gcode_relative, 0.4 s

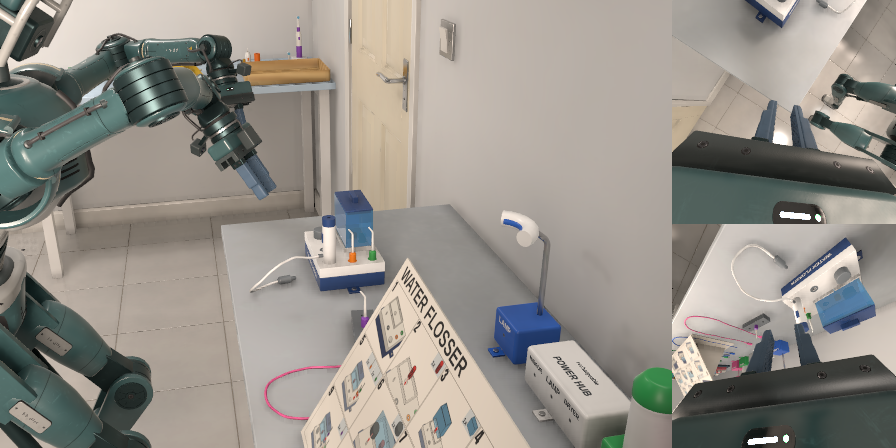R 482 -112 204, 50 -27 -83, 49 87 1, 30. L 461 221 208, 16 -42 -89, -93 -36 0, 21. Base. Camera 349 -1408 696, 19 90 -40, 98 -21 -1

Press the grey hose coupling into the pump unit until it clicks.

T1 G91 G1 X-10.9 Y-8.5 Z-48.6 A0.6 B0.8 C16.0 S30.0
